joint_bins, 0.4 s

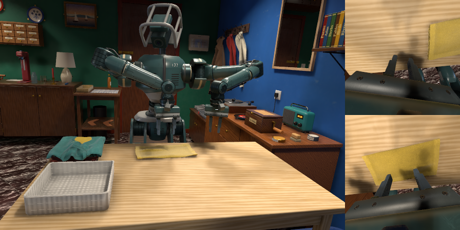R joints 103 15 -112 104 -83 69 -101, 393 -13 906, 1 0 -100, 11 -99 0, 58. L joints 108 57 -119 124 -89 73 -136, 369 231 908, -1 0 -100, -34 -94 0, 29. Torso joints 382. Base. Camera 1381 -162 1229, -96 17 -23, 16 99 5

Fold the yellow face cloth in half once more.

125 127 126 128 124 125 130 145 128 128 128 128 128 128 128 68 128 128 128 128
